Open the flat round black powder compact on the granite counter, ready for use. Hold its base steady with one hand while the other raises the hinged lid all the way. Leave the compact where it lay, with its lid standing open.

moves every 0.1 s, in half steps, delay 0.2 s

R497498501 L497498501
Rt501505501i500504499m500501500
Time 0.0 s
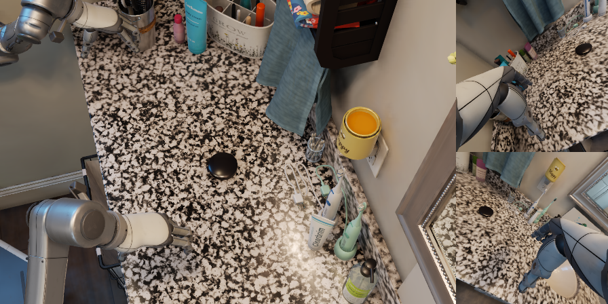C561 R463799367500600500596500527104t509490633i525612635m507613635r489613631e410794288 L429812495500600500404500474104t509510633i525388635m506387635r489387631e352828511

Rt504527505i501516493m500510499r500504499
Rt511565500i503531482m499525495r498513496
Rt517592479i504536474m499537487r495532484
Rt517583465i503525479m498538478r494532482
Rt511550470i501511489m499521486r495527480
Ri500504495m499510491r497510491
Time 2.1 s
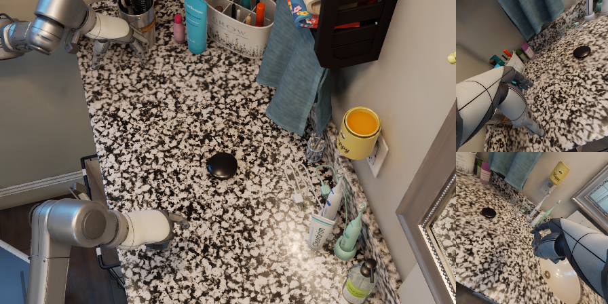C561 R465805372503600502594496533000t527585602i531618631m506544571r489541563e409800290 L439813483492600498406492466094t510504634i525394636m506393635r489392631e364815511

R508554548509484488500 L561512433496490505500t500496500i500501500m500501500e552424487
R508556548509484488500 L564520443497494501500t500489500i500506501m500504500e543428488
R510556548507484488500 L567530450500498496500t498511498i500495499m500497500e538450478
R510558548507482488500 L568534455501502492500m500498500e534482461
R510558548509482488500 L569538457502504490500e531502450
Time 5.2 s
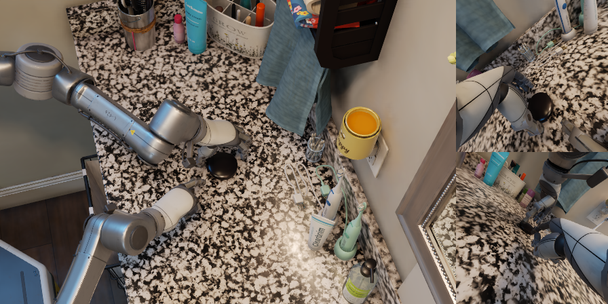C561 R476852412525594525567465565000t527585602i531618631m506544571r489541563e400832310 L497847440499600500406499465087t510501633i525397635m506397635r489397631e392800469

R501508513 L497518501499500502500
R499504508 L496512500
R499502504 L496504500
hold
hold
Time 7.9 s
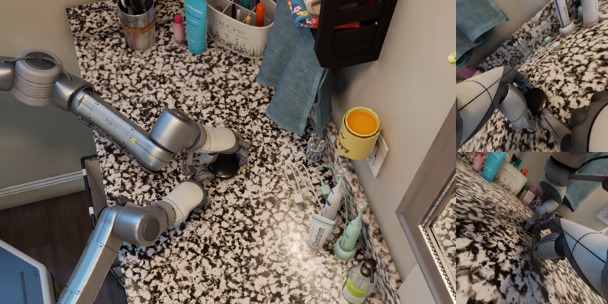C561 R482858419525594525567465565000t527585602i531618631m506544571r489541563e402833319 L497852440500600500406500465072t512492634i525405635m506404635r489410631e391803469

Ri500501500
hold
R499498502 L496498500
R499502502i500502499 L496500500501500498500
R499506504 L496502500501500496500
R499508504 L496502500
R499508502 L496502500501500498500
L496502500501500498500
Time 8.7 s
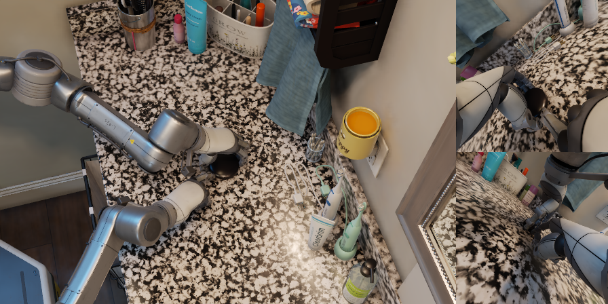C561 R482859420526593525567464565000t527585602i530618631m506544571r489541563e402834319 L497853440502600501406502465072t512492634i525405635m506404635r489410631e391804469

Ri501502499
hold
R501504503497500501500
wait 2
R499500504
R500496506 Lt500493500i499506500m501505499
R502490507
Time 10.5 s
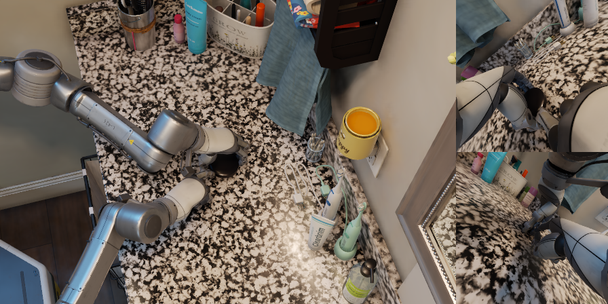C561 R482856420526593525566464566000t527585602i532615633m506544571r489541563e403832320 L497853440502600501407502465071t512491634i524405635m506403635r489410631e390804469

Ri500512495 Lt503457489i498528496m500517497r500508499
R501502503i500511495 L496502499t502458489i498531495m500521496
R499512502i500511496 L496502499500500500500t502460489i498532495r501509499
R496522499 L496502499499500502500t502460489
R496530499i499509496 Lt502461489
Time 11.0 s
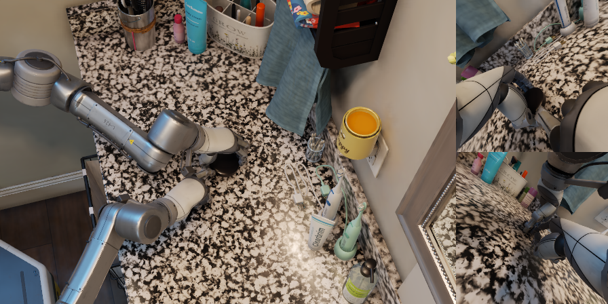C561 R482856420526593526566463566000t527585602i532618631m506544571r489541563e402833319 L497853440502600501407502465064t513484633i525406635m506404635r488411631e391804469

R499536502 Lt501462490i498531496m500520497
R500540504i499503498 L495500496499502502500t501463491i498530496
R500542504i499502499 L495500496499502504500t500465491i498529496m500520497r501508499
Ri498497502 L496500494t500466492i498529496m501519497
R504528508i498494504 L494500493497500503500t499467492i498528496
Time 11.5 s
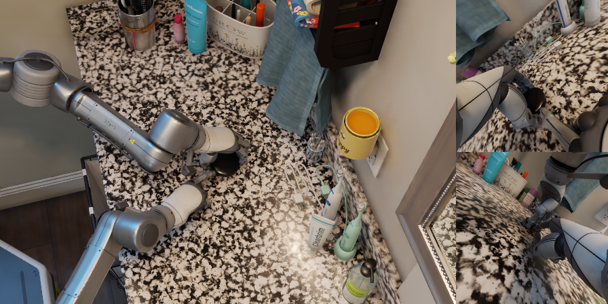C561 R481861419529591529564459565000t527585602i532631625m506544571r489541563e398837318 L497853441502600501406502465064t513484634i525405635m506403635r488410631e391803468

Ri497488506 Lt499468493i498528497
Ri497486506 Lt499468493i498527497r501508500
Rt499498502i498489505 Lt499468493
R504528508484502515500t499498502 Lt499467493i498528497
R504532508480502518500t499498503i498488505 L496500494498500506500t499467492
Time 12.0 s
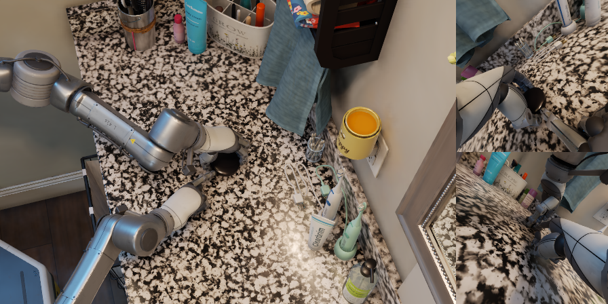C561 R481862419530590531564457564000t527586601i532632625m506544570r489541563e398838318 L497853441502600501407502464064t513484634i525405635m507403635r488410631e391803468

Ri498487506 Lt499466492i498529496
Rt499497503i497485507 Lt499463491i497530496m500520497
R502530505485502512500t499496505i498486506 Lt499464491i497528496
Rt499495505i497485507 L496500494t498466492i497526497m499518498
Ri497484507 Lt498469493i498525497
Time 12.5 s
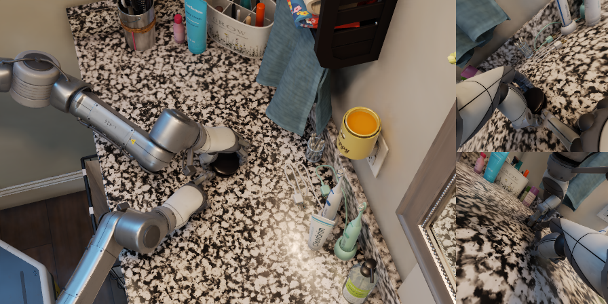C561 R481862420526592529565461565000t528587600i532628626m506544570r489541563e400835319 L497853441501600501407501464064t513485634i525406635m507404635r488411631e391803468

Rt499495505i497483507 Lt497470494i498524498m500517498
R501532503i497481507 L499500502500500500500t497472494i498523498r502507499
Ri497480508 Lt497471494m500516498
Rt499495505i497478508 Lt497470494
Rt499495505i497477508 Lt497470494m500515498
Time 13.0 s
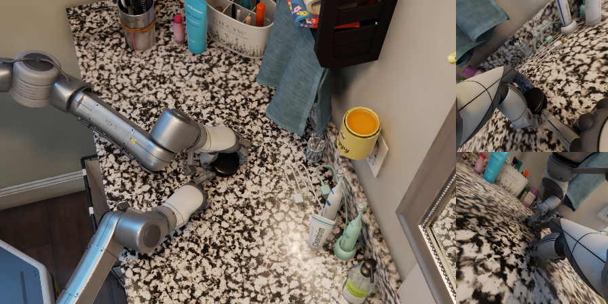C561 R481861420526592529565461565000t527586601i532627627m506544570r489541563e400835319 L497853441502600501407502464064t513486634i525407635m507405635r489412631e391803468

Rt499495505i496476509 L499500502500500500500t497470494
Rt499496505i496474509 Lt497470494
Rt499496505i496473509 Lt497469494i498521498
Rt499496505i495470509 Lt497469494
Ri495469509 L499500502500500500500t496469494
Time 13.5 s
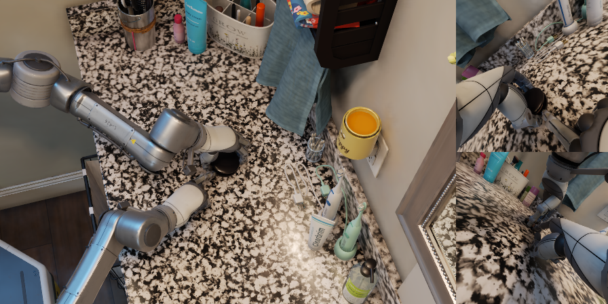C561 R482861420526592528565462565000t527585603i532626628m505544570r489541563e400835319 L498853441502600501407502464065t512487634i525407635m507405635r489412631e391803468

Ri495468509 Lt496469494
Ri495467509 Lt496469494
Ri495466509 Lt496469494
Rt499497503i495465508 Lt496468494
R500530500486504508500i495464508 L498500499499502502500t497482498i499511500m500508500r501503500
R500520500490504505500 L494500493498502506500t500498500i500501500m500501500r500501500
R499506497492502504500t500499501i495464508 L493500491496502505500t500501500i500499500m500499500r500499500
R498490495t500501498i495465507 L492498493
R496484492t501502497i496468505 Li499500500m500499500r500499500
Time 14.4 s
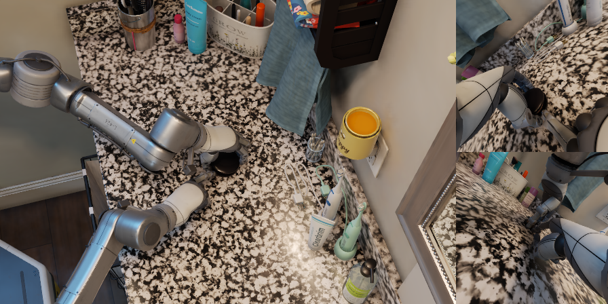C561 R482860421528591529565460564000t526583605i531621630m505544570r489541563e400836319 L497853441501600501407501464067t512488634i525406636m507404635r489411631e391803468

R496480494 L496496500t500501500i500499500r500499500
R497486497t500501499i499490500 L499490504t500503500i500496500m500497500r500496500
R499492502i500498500 L504482506i500496500m500497500
R506496507i501506500 L508476507i500498500m500498500
R511500510i502517498 L511476506500504500500i500501500m500501500
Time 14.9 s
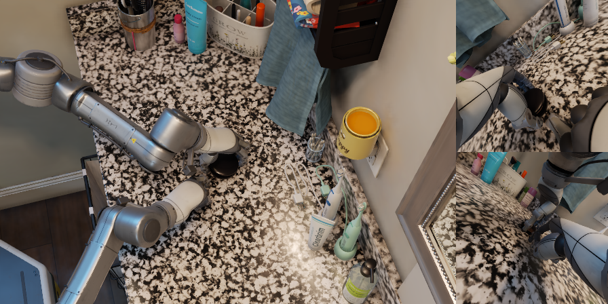C561 R482856419526593526566463565000t527584603i527592636m505544570r489541563e402833318 L497852440500600500406500465073t512491634i525403636m507402635r489408631e391802468

R510504512i502518497 L511478504i500503500m500502500
R505512508i502514497 L505486504i500503500m500503500
R499514502i502511497 L503488503501502496500m500503500
R497510501 L509484503503506491500t500501500i500501500m500503500r500498500
R497504501 L512482502504508489500t500502500
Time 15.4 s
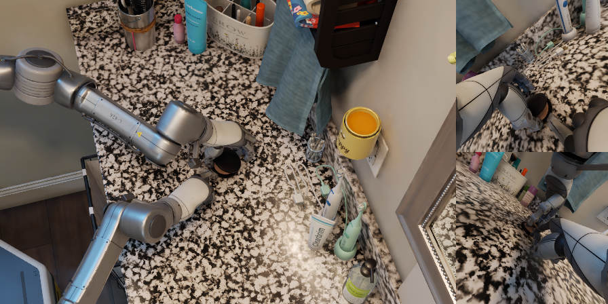C561 R485858421525593525566464566000t527585602i530612633m506544570r489541563e403833321 L500847441500600500406500466072t512493634i525405636m507403635r489407631e393798467

Lt500501500
hold
L496498500
hold
hold
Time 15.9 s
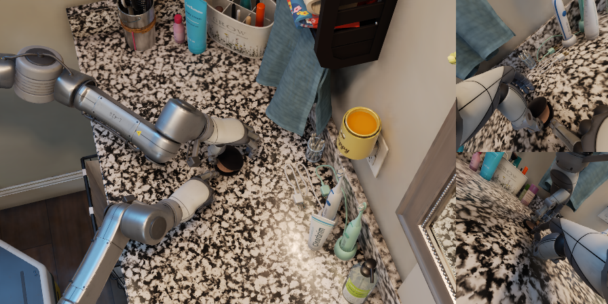C561 R485859421525593525566464566000t527585602i531618632m506544570r489541563e403833321 L503845441505600502405506470072t511494634i525405636m507405635r489405631e393798468

hold
L495498502
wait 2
Lt500499500
hold
L497498503
R496492500 L492500510500502500500
R496486499 L489502517
R499482502 L493502514500504500500
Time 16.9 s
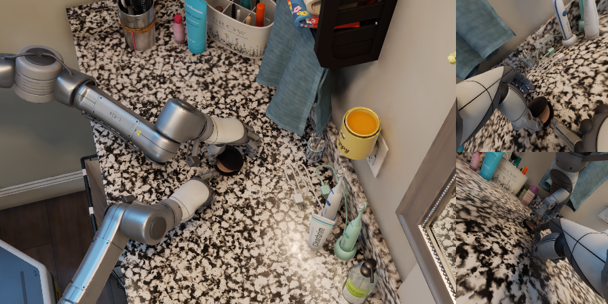C561 R484859421525593525566464566000t527585602i531618632m506544570r489541563e403833321 L502845442505600502405506471072t511493634i525405636m507405635r489405631e392799469

R502484505 L498502506
R507490509 L497502501500504500500
R510498512
R507508511
R500516506 L497498501
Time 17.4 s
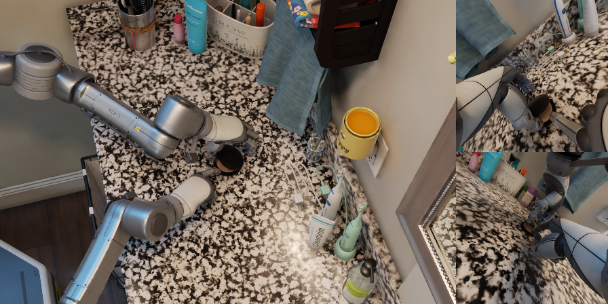C561 R486856422525593525566464566000t527585602i531618632m506544570r489541563e405831323 L502846444505600502404506474072t511493634i525405636m507405635r489405631e392799471

R497514501
hold
Ri500499500
R499504502
Ri499497501
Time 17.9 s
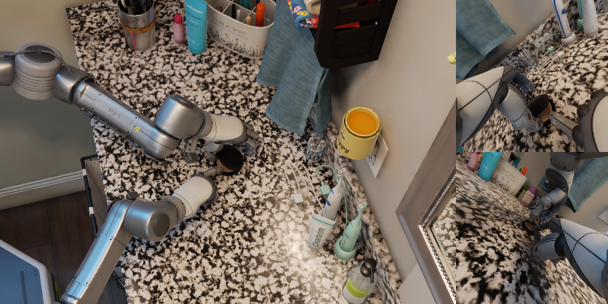C561 R486859423526593526566464565000t527585602i532621630m506544570r489541563e404832324 L502846444505600502404506473072t511493634i525405636m507405635r489405631e392799470

hold
Ri499496502 L497496501t500499500i500501500m500501500r500502500
Ri499495502 L503490499498508495500t501495500i500505500m500505500r500505500
L509484499495518490500t501492500i500508500m500508500r500508500
Ri499494502 L512476502494516481500t502490500i500510500m500510500r500510500
L511468506493510474500t502489500i500510500m500511500r500511500
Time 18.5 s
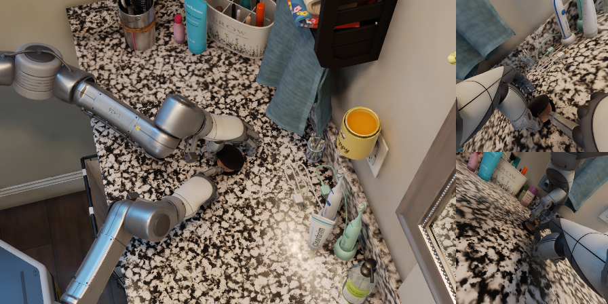C561 R487859423526593526566463565000t527585602i531621630m506544570r489541563e404832324 L503845443508600501403508477066t512491634i525409636m507409635r489409631e391800472

Ri500494502 L509466505494506470500t502490500i500510500m500511500r500511500
Ri500494502 L509472505494504470500t502491500i500511500m500511500r500511500
Ri500493502 L511478504492504469500t501491500i500506500m500505500r500505500
L512484507492504469500t501493500i500506500m500505500r500505500
L512488507493502467500t500497500
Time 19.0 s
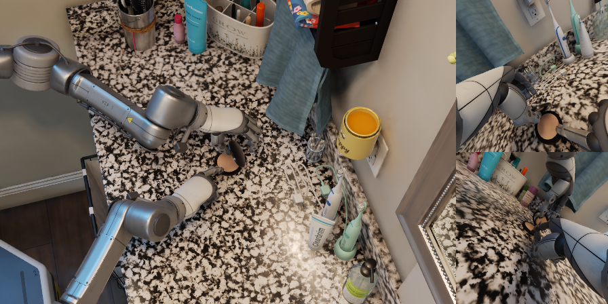C561 R487859423526593526566463565000t527585602i531620630m506544570r489541563e404832324 L508837444531595495406530484034t514476634i525425636m507426635r489426631e387806481

Ri499493503 L512492507493502467500t500499500m500501500r500502500
Ri499492503 L511498506492502469500t501488497i499508498m500504499
Ri499493503 L511500506492500469500t500498500i500501500m500501500
L509504505490500469500i500498500
Ri500493503 L507506505490500471500
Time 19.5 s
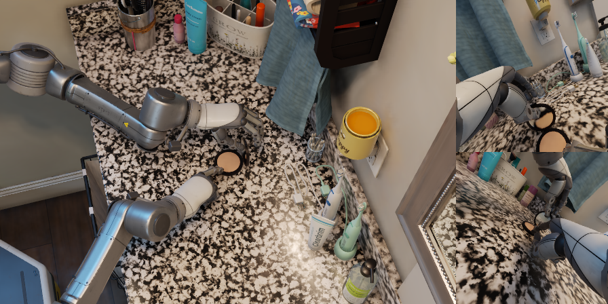C561 R487859423526593526566463565000t527585602i531619631m506544570r489541563e404832324 L512834446555582488417553483018t516465633i525433635m507430635r489429631e382816481

Ri500492503 L507506505493500478500
L507508503497500486500
L506508502496500488500
L503508503497500490500
L499506502498500495500
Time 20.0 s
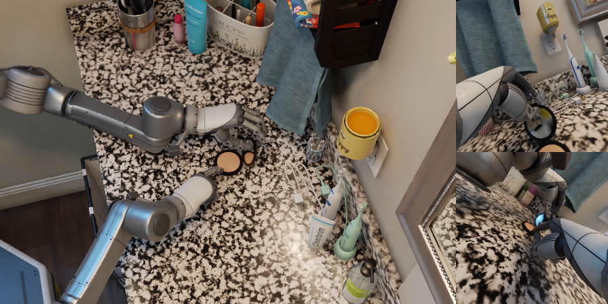C561 R487859423526593526566463565000t527585602i531619631m506544570r489541563e404832324 L516835447570569484429567479023t515469634i525429635m507430635r489429631e378824472

Ri499492502
Lt500501500
Ri499491503 L497498503
Ri499490503 L497498503
hold
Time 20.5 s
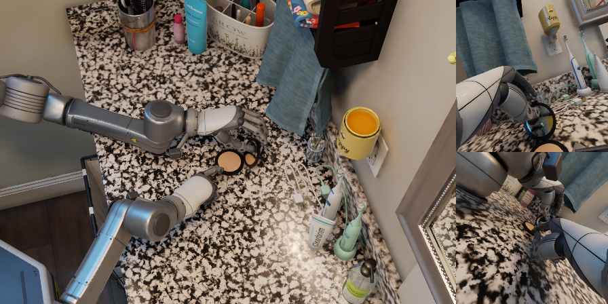C561 R487859423526593526566463565000t527585602i531620630m506544570r489541563e404832324 L516837447572567483431569478024t515470634i525429635m507430635r489429631e378826469

hold
Ri499490504 L483472500504500501500t500501500i500498500m500497500r500498500
R497500497 L464452499506500507500t499505500i500495500m500494500r500494500e494484574
R490482492i499490503 L440444506508502514500t499508500i500492500m500491500r500491500e489470605
R482460485 L424448516509502521500t498510500i500490500m500490500r500490500e487458610
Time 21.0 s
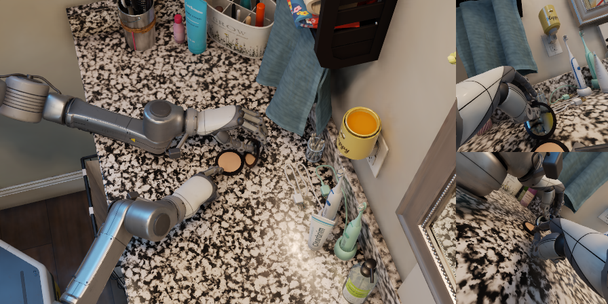C561 R487859423526593526566463565000t527585602i531619631m506544570r489541563e404832324 L514833447572568484430569479027t515471634i525428635m507428635r489428631e377825477

R469440476 L414454524512502526500t498510500i500489500m500489500r500490500e484450605
R456432469i501505499 L413458527515502529500t498511500i500489500m500489500r500490500e486442595
R449432464i501508498 L413462532515502529500t498511500i500489500m500489500r500489500e485438586
R449436466i501508498 L415464533515502529500t498511500i500489500m500490500r500489500
R457450473 L432472528511500523500t498511500i500489500m500490500r500489500
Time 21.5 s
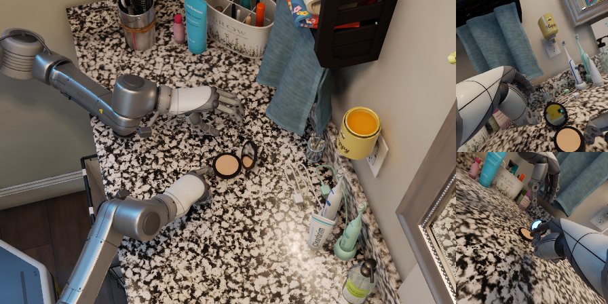C561 R480846417526593525566464565000t527585602i531613633m506544570r489541563e404829314 L494822452557582490418556487059t513486634i525412635m507411635r489412631e372813504

R468466482 L452480521509500516500t498511500i500489500m500489500r500489500
R485482490 L477490511505500510500t498511499i500490500m500489500r500489500
L492494504t498510499i500491500m500489500r500490500
R498498499 Lt499508499i500492500m500492500r500492500
hold
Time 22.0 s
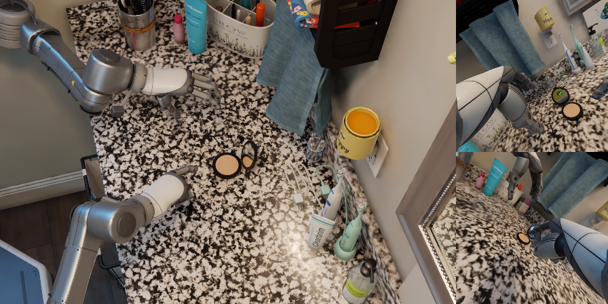C561 R472837412526593525566464566000t527585602i531619631m506544570r489541563e403827308 L481817457544589497411544491094t510504634i525394635m507394636r489393632e370806512

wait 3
L498498499
hold
L498496499
hold
L498498499
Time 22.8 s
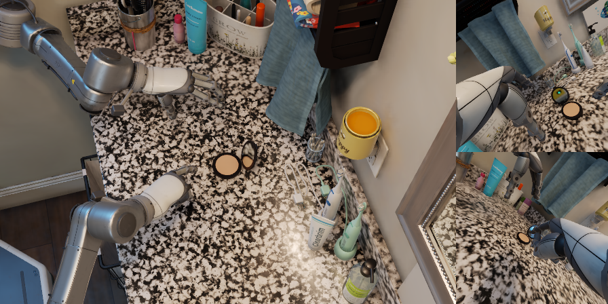C561 R472837412525593525566464566000t527585602i531619631m506544570r489541563e403827308 L481817457544590497410544491104t509510633i525389635m507388636r488387632e370805512

hold
hold
hold
hold
hold
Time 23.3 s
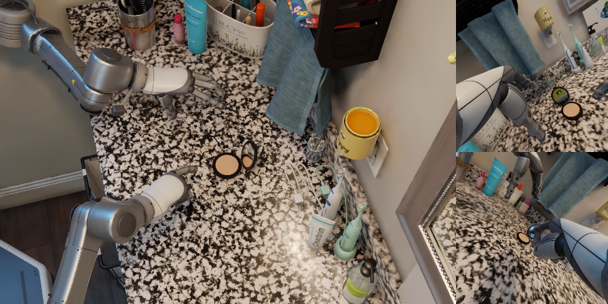C561 R472837412525593525566464566000t527585602i531619631m506544570r489541563e403827308 L481817457544590497410544491104t509510633i525389635m507388636r488387632e370805512

hold
hold
hold
hold
hold
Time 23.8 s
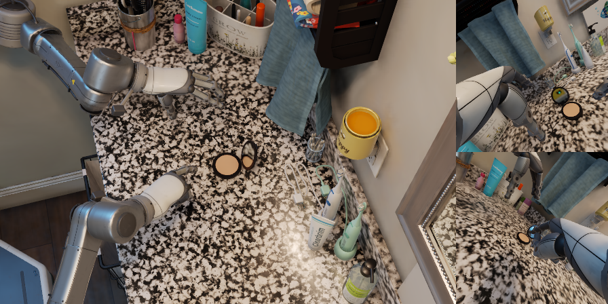C561 R472837412525593525566464566000t527585602i531619631m506544570r489541563e403827308 L481817457544590497410544491104t509510633i525389635m507388636r488387632e370805512

done
